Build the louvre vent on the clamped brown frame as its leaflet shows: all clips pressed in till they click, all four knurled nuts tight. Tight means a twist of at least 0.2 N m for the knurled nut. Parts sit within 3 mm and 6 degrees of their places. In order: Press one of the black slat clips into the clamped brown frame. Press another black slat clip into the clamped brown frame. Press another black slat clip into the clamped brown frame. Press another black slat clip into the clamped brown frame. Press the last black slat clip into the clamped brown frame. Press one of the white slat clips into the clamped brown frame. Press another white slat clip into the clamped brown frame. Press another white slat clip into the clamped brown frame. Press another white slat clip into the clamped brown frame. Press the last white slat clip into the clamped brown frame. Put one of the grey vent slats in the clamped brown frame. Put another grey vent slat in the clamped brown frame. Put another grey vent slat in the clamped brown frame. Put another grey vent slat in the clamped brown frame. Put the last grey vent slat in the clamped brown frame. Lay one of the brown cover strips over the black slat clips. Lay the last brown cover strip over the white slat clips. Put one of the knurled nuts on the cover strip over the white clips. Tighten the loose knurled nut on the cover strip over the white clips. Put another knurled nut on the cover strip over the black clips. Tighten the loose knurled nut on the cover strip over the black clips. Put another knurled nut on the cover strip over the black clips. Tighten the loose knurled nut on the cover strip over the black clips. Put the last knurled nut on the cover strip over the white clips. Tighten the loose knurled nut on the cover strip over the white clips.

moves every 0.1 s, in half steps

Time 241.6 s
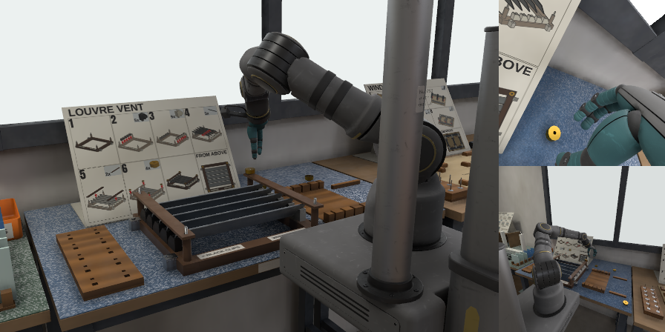C515 R504576560500600499507501600038t513515604i520566605m505565605e515510459

R515518543501422502500t500508499i500495499m500496499e584442581
R512524540501422502500t500496500i501500500m500501500
R513528537501422502500
R510530532501424502500m500502501
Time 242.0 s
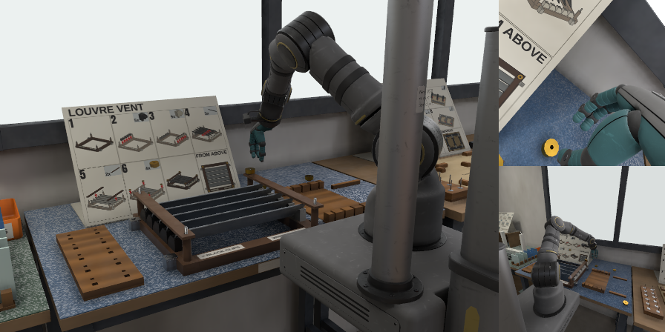C515 R506580567501600499464501593035t513516604i520564605m505564605e528502472

R509534528501430502500
R507552524499448503500
R506570520499470503500
R505572514
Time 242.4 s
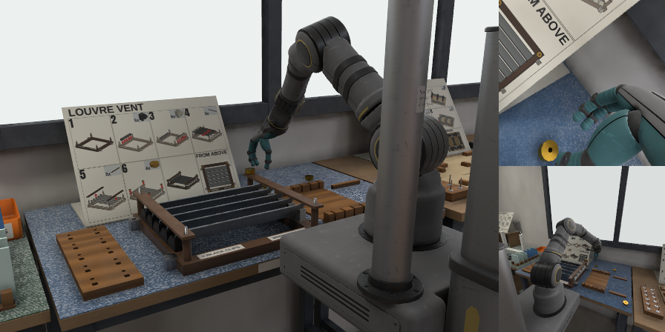C515 R507588571501600500436501577038t513514604i521565605m505565605e537505484

R503558508
R502534503
hold
hold
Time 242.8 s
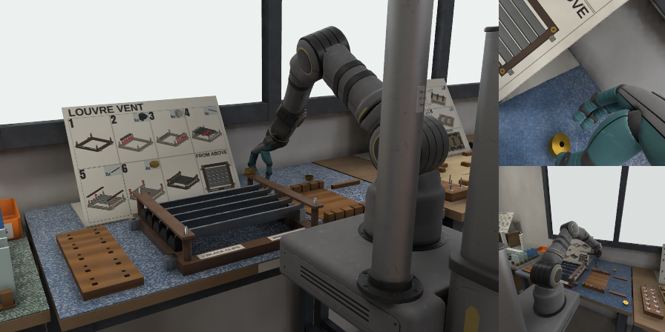C515 R508595572500600500435500576038t513514604i521565605m505565605e538508488

hold
hold
R502508499
R502516499
R503528501
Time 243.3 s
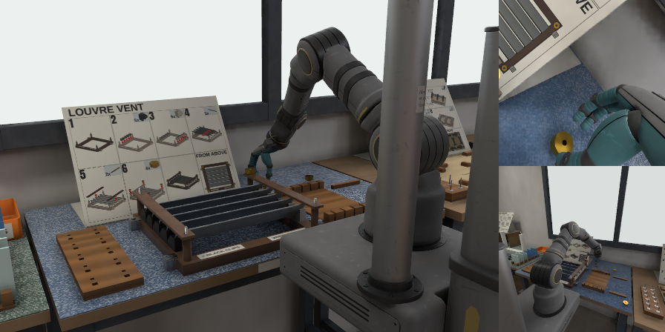C515 R508597572500600500435500576038t513514604i521565605m505565605e538508488

R503532501
R503532501
R503526501t500503500i499498500m500497500
R500516500t500505500i499496500m500495500
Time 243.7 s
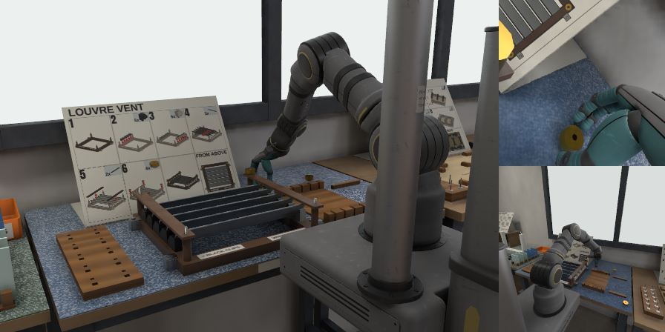C515 R508602572500600500435500576035t513515604i520564605m505563605e538511490

Ri500496500m500495500
Rt500504500i500496500m500495500
Rt500503500i500496500m500495500
Rt500503500i500496500
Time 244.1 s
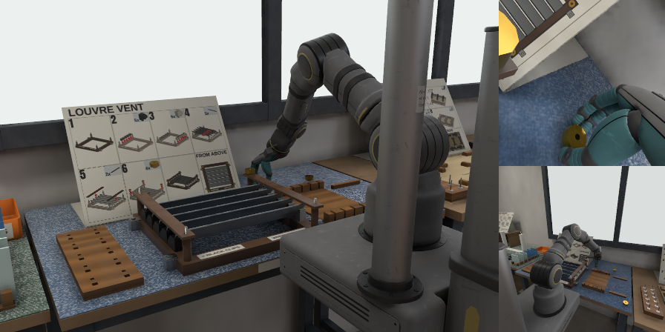C515 R508603572500600500435500576025t513520604i520558605m505557605e538511491

Rt500503500i500497500
Rt500504499m500497499
Rt501513497i499495499m500493497
hold
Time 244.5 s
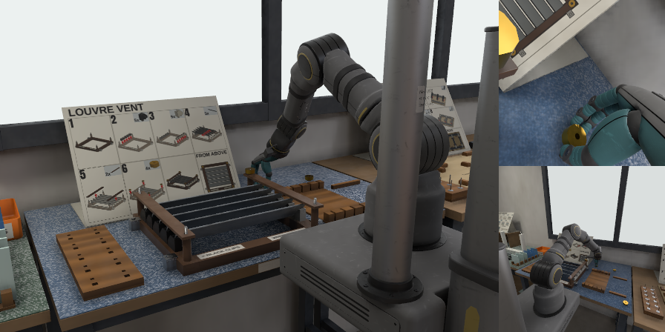C515 R508603572500600500435500576021t513523604i520556605m505556605e538511491

Rt501514496i499493498m500491497
R500492500
R502482499500498500500t500512497
R502462499500494500500t500511498i499495499m499493498e498484487
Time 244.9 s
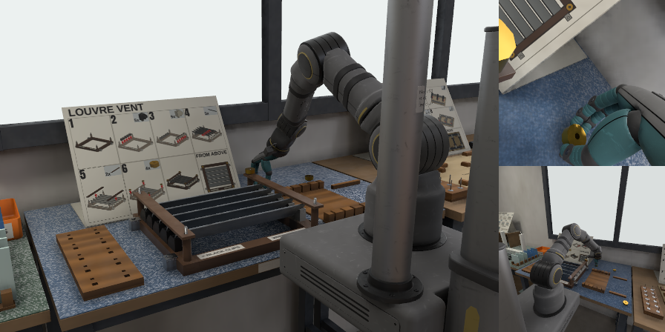C515 R508601572500600500434500575020t514523604i520555605m506555605e538511490

R502442499500488500500t500510498e500478483
R501410497500480500500t500509498i500496499m500494498e506466477
R502386492500474500500t499508498i500497499m500495498e514456471
R505374468500466500500t499506499i500498500m500496499e524442460
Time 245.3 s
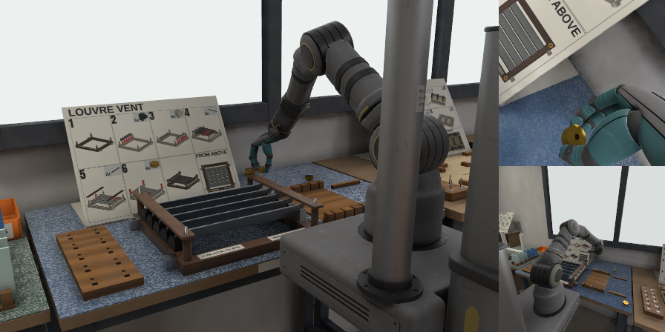C515 R508587571500600500426500568021t513522604i520555605m505555605e539506487

R506382438500460500500e531432445
R494416398500458500500t499505499m500497499
R473454371498458501500t500504499i500499500
R434482366497456499500t500503499m500497499
